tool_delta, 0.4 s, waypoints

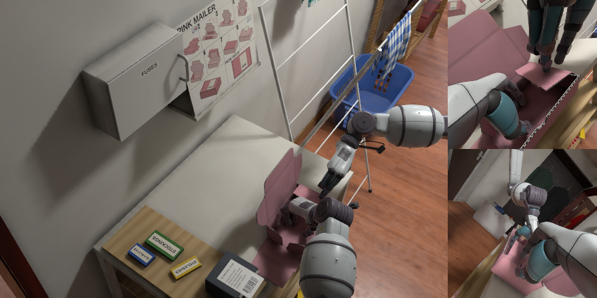R 345 1228 973, -36 90 -23, -47 -39 -79, 10, tips 22 37 153, 23 81 156, 9 54 93. L 255 1291 873, -3 100 1, 60 3 -80, 41, tips 21 -28 153, 30 -89 155, 6 -89 155. Base. Camera 2094, 0 73 69, 100 0 0

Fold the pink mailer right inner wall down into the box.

R493496513486506503501t500500500i500500499m500499500 L500502515502499500506t504506501i500501500m500499500 B500500500
